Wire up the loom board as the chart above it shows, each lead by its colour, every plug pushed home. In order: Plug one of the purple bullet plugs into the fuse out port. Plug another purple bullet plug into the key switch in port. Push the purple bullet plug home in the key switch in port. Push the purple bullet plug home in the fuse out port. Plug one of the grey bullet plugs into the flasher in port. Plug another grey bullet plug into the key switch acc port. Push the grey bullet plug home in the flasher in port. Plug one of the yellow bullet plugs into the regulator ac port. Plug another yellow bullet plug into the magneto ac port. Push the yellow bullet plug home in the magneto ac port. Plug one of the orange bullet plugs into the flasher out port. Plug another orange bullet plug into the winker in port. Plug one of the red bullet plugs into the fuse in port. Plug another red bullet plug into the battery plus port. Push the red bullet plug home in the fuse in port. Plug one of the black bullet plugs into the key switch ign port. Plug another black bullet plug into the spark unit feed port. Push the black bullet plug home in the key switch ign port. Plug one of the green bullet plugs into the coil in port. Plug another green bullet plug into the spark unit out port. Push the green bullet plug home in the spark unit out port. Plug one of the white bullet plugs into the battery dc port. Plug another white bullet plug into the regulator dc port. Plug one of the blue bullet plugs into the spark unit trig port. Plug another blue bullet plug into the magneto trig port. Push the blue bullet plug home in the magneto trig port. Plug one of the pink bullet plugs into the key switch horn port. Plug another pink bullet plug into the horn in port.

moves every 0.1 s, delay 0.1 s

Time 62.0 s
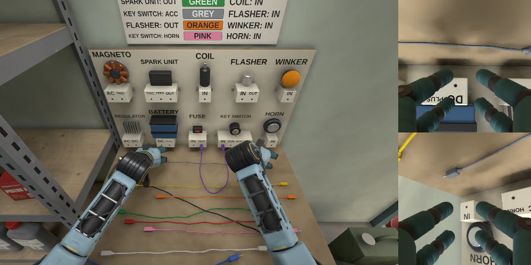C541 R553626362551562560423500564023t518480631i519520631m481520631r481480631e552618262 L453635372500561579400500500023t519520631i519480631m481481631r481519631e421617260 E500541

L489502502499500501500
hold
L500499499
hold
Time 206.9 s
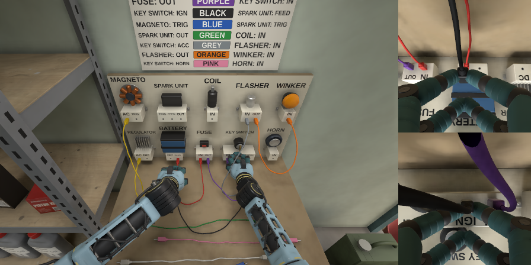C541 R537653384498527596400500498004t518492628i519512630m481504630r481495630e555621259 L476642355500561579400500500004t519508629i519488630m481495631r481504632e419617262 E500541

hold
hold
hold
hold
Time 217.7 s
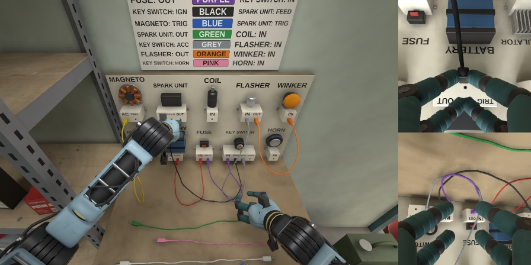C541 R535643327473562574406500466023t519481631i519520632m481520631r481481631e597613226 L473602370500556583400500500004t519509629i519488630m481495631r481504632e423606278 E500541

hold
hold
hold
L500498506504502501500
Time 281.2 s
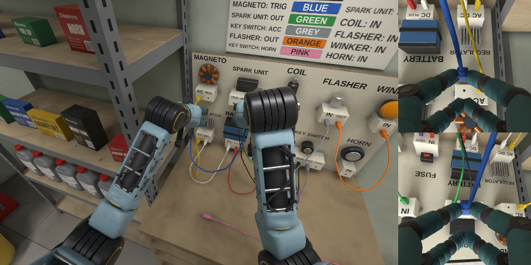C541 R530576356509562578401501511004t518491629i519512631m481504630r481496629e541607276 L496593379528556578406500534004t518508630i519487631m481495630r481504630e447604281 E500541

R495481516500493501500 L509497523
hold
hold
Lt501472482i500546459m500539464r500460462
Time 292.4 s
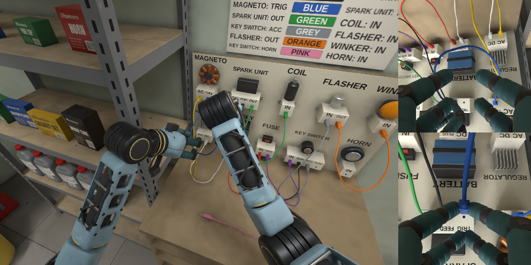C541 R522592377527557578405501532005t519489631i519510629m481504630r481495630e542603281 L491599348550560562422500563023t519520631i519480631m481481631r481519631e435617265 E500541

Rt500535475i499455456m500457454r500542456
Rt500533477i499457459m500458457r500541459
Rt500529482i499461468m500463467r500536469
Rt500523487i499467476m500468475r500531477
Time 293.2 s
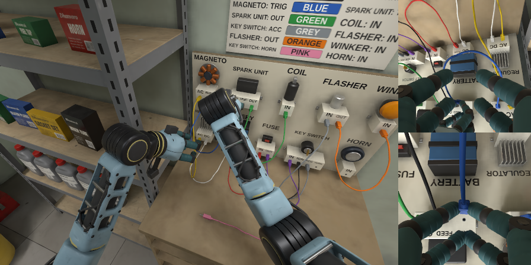C541 R524592382528556578406500534005t519488631i519510629m481505630r481495630e542601283 L491600347550562561423500564023t519520631i519480631m481481631r481519631e434617265 E500541

L501500499
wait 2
R503498505507500497500
R505496510514500495500
R506497513513500496500
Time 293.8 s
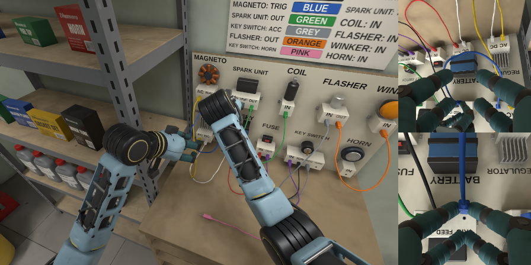C541 R524592383529552580406500534006t519488631i519510629m481505630r481495630e543601283 L491600348550562561423500564023t519520631i519480631m481481631r481519631e434617265 E500541

R506498513t500520490i499473484m500474482r500526483
R505498510r500525483
R504499508t500518491i499475486m500476484r500523485
R503499506
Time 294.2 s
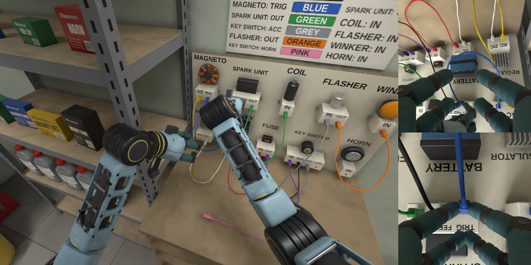C541 R526591388531544584406500534005t519488631i519510629m481505630r481495630e545602283 L491600348550562561423500564023t519520631i519480631m481481631r481519631e434617265 E500541

R503499505501500499500t500519490
R503498505504500498500
R504497505507500497500
R503498504506500498500t500521489i500473484m500474482r500526483
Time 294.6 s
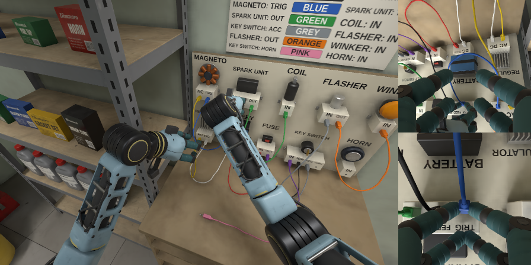C541 R527591390531542585406500534005t519489631i519510630m481505630r481495630e545601284 L491600348550561561423500564023t519520631i519480631m481481631r481519631e434617265 E500541

R503499503504500499500t500524487i500468480m500469477r500530478
Rt500527483i500464474m500465471r500534472
Rt499530480i500460469m500462466r500537467
Rt499533477i500457463m500459460r500540462
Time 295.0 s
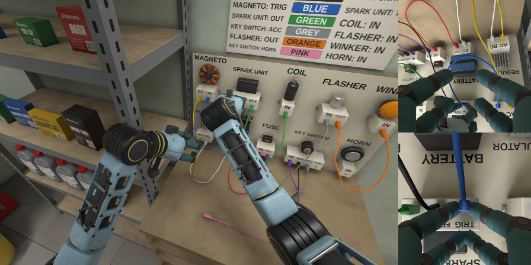C541 R527590391531538587406500534005t519489630i519510630m481505630r481495629e546601284 L491600348550561561423500564023t519520631i519480631m481481631r481519631e434617266 E500541

Rt499535474i500455457m500457454r500542456
R503500502501500499500t500535474
R504499504505500498500
R505499505509499497500
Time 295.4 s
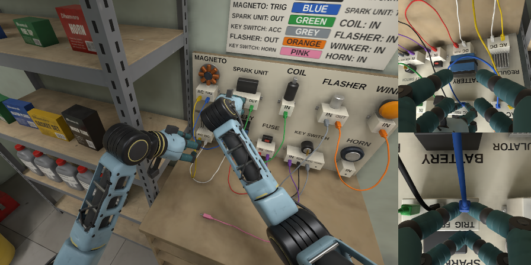C541 R527590391532537587406500534004t519490630i519510630m481504630r481496629e547601284 L491600348550561561423500564023t519520631i519480631m481481631r481519631e434617266 E500541

R507500507510499496500
R507501508509500497500
R508501511
R509502512
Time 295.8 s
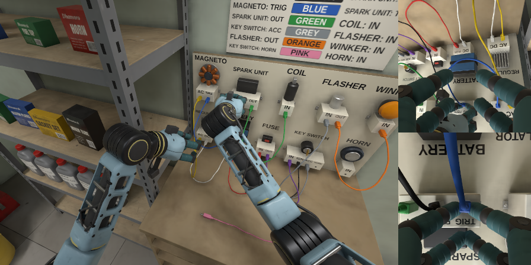C541 R528590393532528591406500533004t519490630i519511630m481504630r481496629e549603284 L491600348550561561423500564023t519520631i519480631m481481631r481519631e434617266 E500541

R510503514
R510504513
R510504513
hold
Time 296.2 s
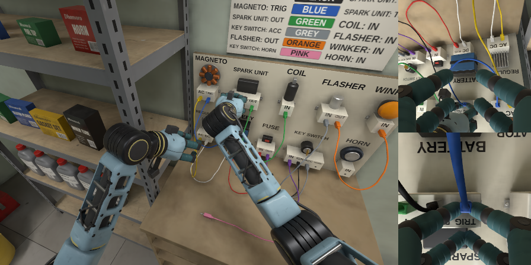C541 R529590395533527591406500534004t519491629i519511630m481504630r481496629e550603285 L492600349551561561423500564023t519520631i519480631m481481631r481519631e435617267 E500541

hold
Rt499532477
R509505513
R510506515
R512506517
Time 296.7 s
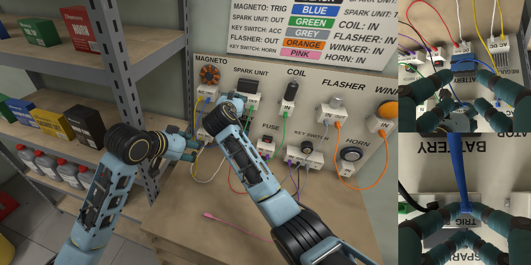C541 R529590395533527590406500534004t519492629i519512630m481504630r481496629e550602286 L492600349551561561423500564023t519520631i519480631m481481631r481519631e435617268 E500541

hold
hold
hold
R509505513i500453458m500457455r500542458
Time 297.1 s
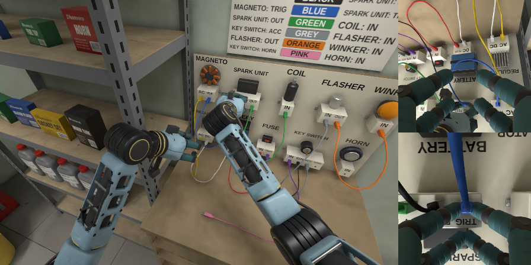C541 R530590396533527590406499534004t519492628i519512630m481504630r481496629e550602287 L492600349551561561423500564023t519520631i519480631m481481631r481519631e436617269 E500541

R506503508501499499500t499523486i500461472m500466470r500533472
R503502505t499505497i500484492m500491492r500509493
R502501502501500500500t500490502i500505500m500512500r500488501
R501500500501500500500t500489503i500508501m500514501r500485502
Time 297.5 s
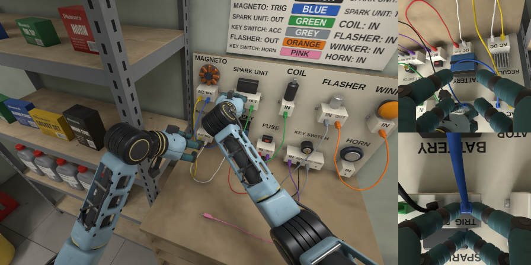C541 R528590394533528590406500534006t519490628i519513630m481506629r481495629e549602284 L492600348550561561423500564023t519520631i519480631m481481631r481519631e435617267 E500541

R501498497500500500500t500488503i500509501
R497490486495499502500t500487504i500506502
R494481471488499504500t500488503i500502501
R489476450481501507500t500490502
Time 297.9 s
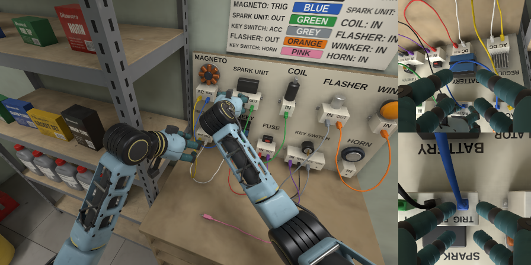C541 R527588390533532589406499535023t519481631i519521631m481518631r481481631e548602282 L491600348550562561423500564023t519520631i519480631m481481631r481519631e434617265 E500541

R486478433477503508500t500498500
R489492422481506507500t500504499
R495508418488510505500t500505499
R502521417494513503500
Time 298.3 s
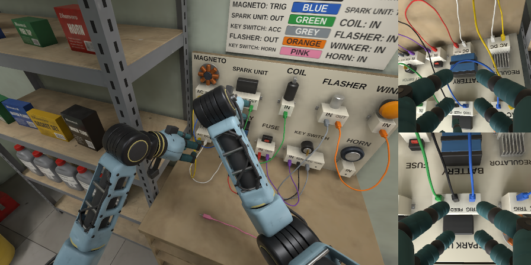C541 R523583368532553578408500538027t519478631i519520631m481519631r481481631e541603280 L491600348550561561423500564023t519520631i519480631m481481631r481519631e434617265 E500541

R508528419497515502500t500502500i500499500
R519535426498517501500
R531542436498521501500
R544549451497524502500e509527448
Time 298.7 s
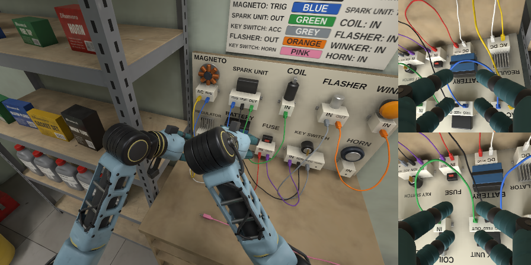C541 R527593341543556570415499553023t519480631i519520631m481519631r481480631e542614267 L491600348550561561423500564023t519520631i519480631m481481631r481519631e434617265 E500541

R554553464497526502500e502523444
R560555473497527501500e497517445
R563555477498528501500e499511454
R565555482498527501500e504507467
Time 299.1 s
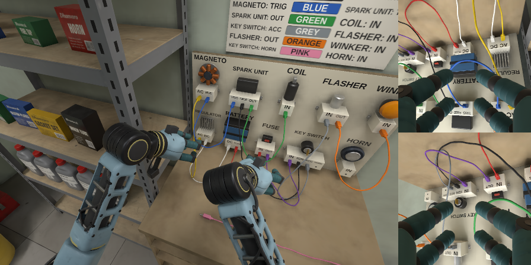C541 R546611329561559553435499576023t519480631i519519631m481519631r481480631e545623249 L491600348550562561423500564023t519520631i519480631m481481631r481519631e434617265 E500541

R564553487498526501500
R555545492498522501500
R542533495499517500500
R524519496499510500500
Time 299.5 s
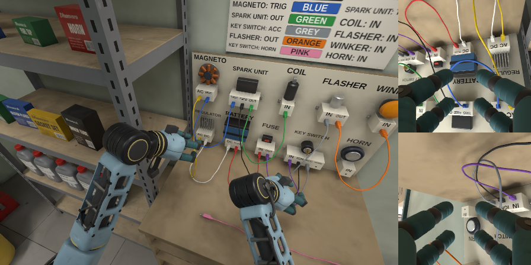C541 R567629325572561532460500592023t519480631i519519631m481519631r481480631e547625240 L491600348550562561423500564023t519520631i519480631m481481631r481519631e434617265 E500541

R511508497
hold
hold
hold
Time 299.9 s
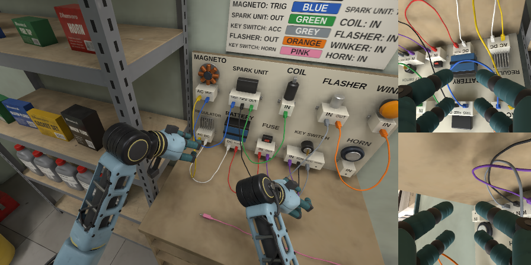C541 R571632324574561527465500594023t519480631i519519631m481519631r481480631e549625240 L491600348550562561423500564023t519520631i519480631m481481631r481519631e434617265 E500541

B500500499
B498499491
B495497475
B491495458
B489494445
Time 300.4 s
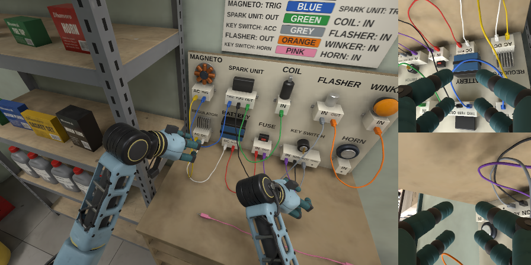C541 R571632324574561527465501594023t519480631i519519631m481519631r481480631e549625239 L491600348551561561423500564023t519520631i519480631m481481631r481519631e435617265 E500541

B487494437
B487494434
B487494437
B489494446
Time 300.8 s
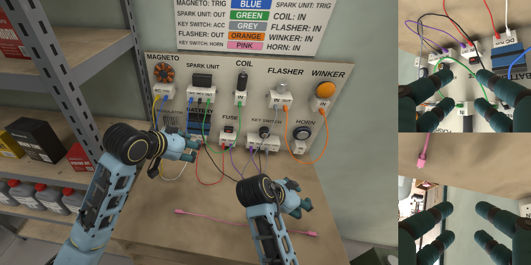C541 R571632324574561527465500594023t519480631i519519631m481519631r481480631e548625239 L491600348550562561423500564023t519520631i519480631m481481631r481519631e433617265 E500541

B492496460
B496498477
R498500500
hold
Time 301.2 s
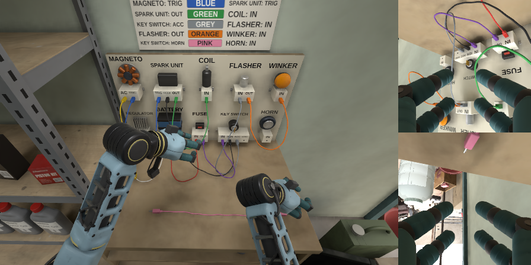C541 R571632324574562527465500594023t519480631i519519631m481519631r481480631e548625240 L491600348550562561423500564023t519520631i519480631m481481631r481519631e433617266 E500541

hold
hold
hold
hold
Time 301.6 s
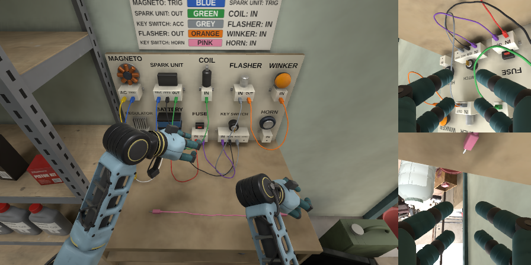C541 R571632324574561527465500594023t519480631i519519631m481519631r481480631e549625239 L491600348550562561423500564023t519520631i519480631m481481631r481519631e434617265 E500541

hold
hold
R497503500500501500500 L496505496500493500500
R495507501500502500500 L492512492500485500500
